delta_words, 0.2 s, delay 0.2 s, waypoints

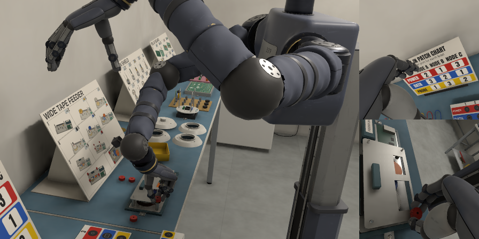R -19 649 1078, 0 100 0, 73 0 69, 13, tips 15 33 124, 24 61 125, 6 61 125, -10 43 56, -22 42 51. L -169 196 801, 0 100 0, 99 0 10, 96, tips 15 12 123, 21 -106 124, 4 -106 125, -13 -107 122, -28 -104 102. Base. Camera 699, 3 35 94, 100 -7 0

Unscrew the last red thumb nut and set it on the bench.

R right 1 up 1 cw 9 open 5t500497500i500504500m500504501r500500500l500500500 L right 1 near 1 B500500500
